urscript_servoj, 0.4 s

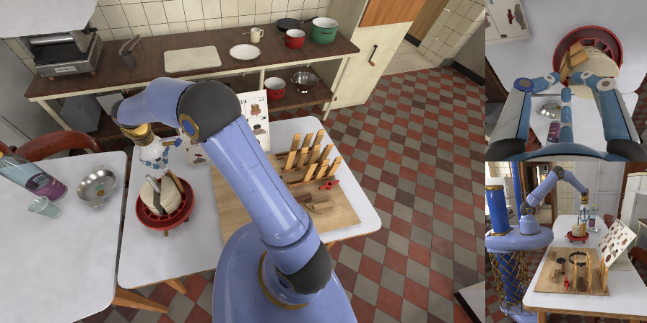R joints -31 39 12 85 -12 57 -99, 485 323 225, 5 -3 -100, -82 56 -6, 22, tips 0 -19 147, 16 9 146, -16 9 146. Torso joints 578. Base. Head -13 54. Camera 11 135 832, 57 -13 -81, -22 -97 0
servoj([-0.5381, 0.6736, 0.2043, 1.4756, -0.2148, 0.9934, -1.7273])
rq_move(216)
set_thumb([0.000, -0.019, 0.147])
set_index([0.016, 0.009, 0.146])
set_middle([-0.016, 0.009, 0.146])
set_torso([0.578])
set_base([0.000, 0.000, 0.0000])
set_head([-0.2254, 0.9476])

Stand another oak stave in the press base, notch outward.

servoj([-0.4584, 0.5306, 0.1349, 1.6480, -0.1448, 0.9481, -1.5313])
rq_move(208)
set_thumb([0.000, -0.021, 0.146])
set_index([0.018, 0.010, 0.146])
set_middle([-0.018, 0.010, 0.146])
